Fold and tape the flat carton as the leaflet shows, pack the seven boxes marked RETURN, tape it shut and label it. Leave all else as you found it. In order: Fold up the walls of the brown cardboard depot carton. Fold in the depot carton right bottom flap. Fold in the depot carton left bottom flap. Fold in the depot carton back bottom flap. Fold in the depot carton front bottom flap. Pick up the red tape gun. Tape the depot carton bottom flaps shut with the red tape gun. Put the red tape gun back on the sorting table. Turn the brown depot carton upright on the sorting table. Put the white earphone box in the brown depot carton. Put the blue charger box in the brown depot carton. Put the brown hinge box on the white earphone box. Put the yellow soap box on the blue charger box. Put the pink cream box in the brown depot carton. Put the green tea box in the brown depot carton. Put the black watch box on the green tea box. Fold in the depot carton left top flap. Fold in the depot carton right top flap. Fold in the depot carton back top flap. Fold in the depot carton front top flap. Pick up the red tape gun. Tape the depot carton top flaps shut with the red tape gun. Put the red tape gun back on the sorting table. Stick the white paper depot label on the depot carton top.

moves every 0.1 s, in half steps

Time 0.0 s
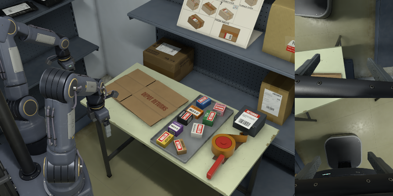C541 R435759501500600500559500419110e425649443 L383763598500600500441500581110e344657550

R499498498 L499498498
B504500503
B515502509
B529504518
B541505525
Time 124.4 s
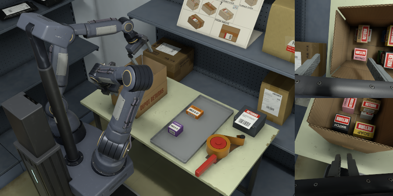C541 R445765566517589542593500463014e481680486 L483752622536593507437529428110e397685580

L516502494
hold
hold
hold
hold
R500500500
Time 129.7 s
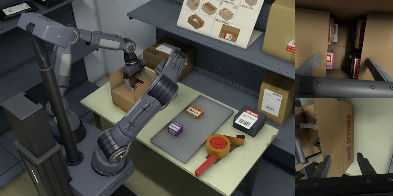C541 R499761575460587530568550447060e503692483 L471779602513599489433500425110e399686581

R464514532
R461514529
R457524530
R463538525e512516529
R469550519
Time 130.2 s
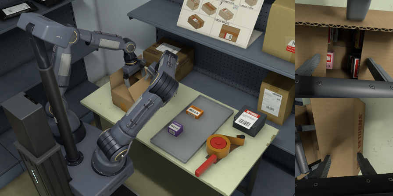C541 R489767584461586532568551447061e504694490 L471779602513599489433501425110e399686581

R480554510
R487556503
R492552499502498506500
R494546500512498516500 L499500499500500500460
R494542500513500518500 L494476500500498503460
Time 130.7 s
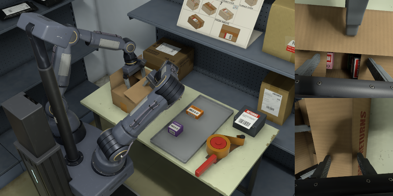C541 R487779586453580537563560451061e510700493 L471779602513599489433501425110e399686581

R494536500510500515500 L489436502501496504460
R495526497505500509500 L487436503
L493468501
R493510498500498500497 L497492500500500500460
hold
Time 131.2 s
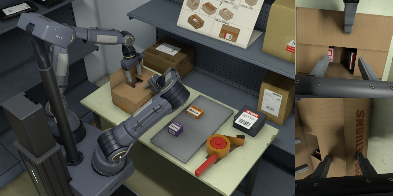C541 R487782586448575541559566454062e514705491 L469769602512599490435500424060e395684578

hold
R494506500499498499496
R494506500499498499509
R494506500499500499490
hold
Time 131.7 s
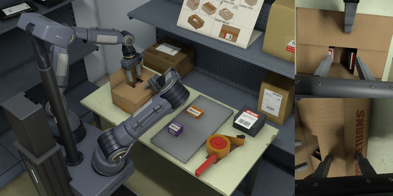C541 R487782586449575541559566453060e514705491 L469769602512599490435500424056e395684578

hold
hold
R495510497499498499506
L499500501
L497500503
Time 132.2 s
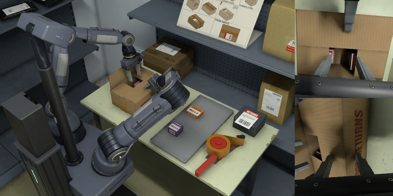C541 R487782587448575541559566454054e514705491 L469769603512599490435500424056e395684578

hold
hold
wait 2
L489456499507524505500
L477414499515550511500
L466404498520568514500
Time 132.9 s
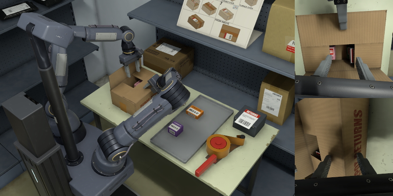C541 R487782586448575541559566454060e515705491 L467760603506600494422501438056e393683577

L456422499523576514500
L445446504524582509500
L436472509520584504500
L439500509510586502500
L451524506503586503500
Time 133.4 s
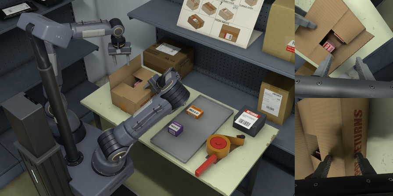C541 R486782586448575541559566454060e515705491 L452748604502599510401501511056e378679573

L473546494496588504500
R496506498 L494558484491580505500
L511546479493548504500
L521528476497518500500
L527512473
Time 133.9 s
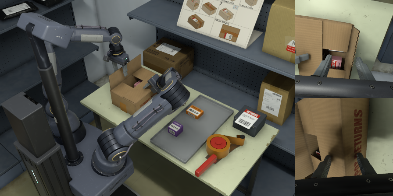C541 R486782586448575541559566454060e515706491 L451759601503600504421500561056e378680575

L528508475
L533510474
L536518471
L536526471e533510511
L533532474
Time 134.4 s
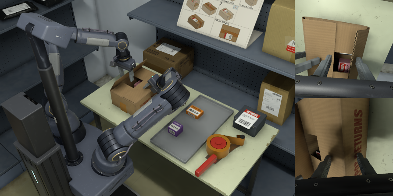C541 R486782586448575541559566454060e515706491 L460764593503600505422499562056e385681576

L527538479
L522542483
L515544490
L510544494
L504540496
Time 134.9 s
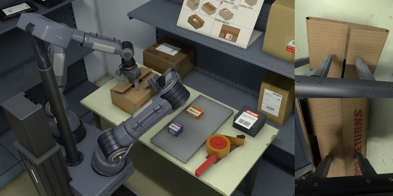C541 R486782586448575541559566454060e515706491 L465774589503600504421500562056e393683578

L500534500
L499520501
hold
hold
R521482473495498497510
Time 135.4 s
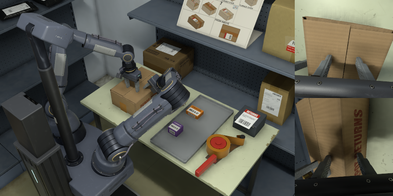C541 R487782586448575541559566454060e515706491 L466777589503600504421500562056e394684578

R549464443490498495500
R563468420485500492500
R562488410479500492500
R564498403476500491500
R561502403476500491500
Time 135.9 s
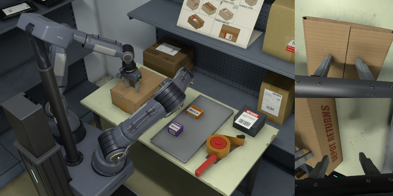C541 R504777563454584528563553444070e509698479 L466777589503600504421500562056e394684578

R563504402476500491500e489488467
R565504402476498491500
R564504403476498491500
R564504400475500490500
R564506403476500491500
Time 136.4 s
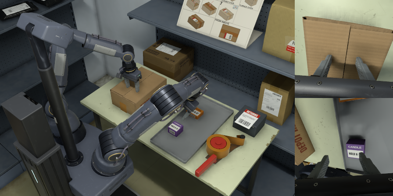C541 R520779539460591510567537435070e506695471 L466777589503600504421500562056e394684578

R565508402478500493500
R562508405479500492500
R561508406479498492500
R564512403479498492500
R562512405481500493500e511512485
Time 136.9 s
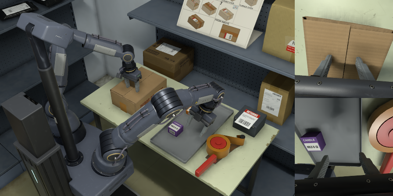C541 R540782510467594490569517430070e506695468 L466777589503600504421500562056e394684578

R562510405481500493500e512514484
R564510403482500492500
R562512407482500492500
R556510413482500492500
R534504445488500495500
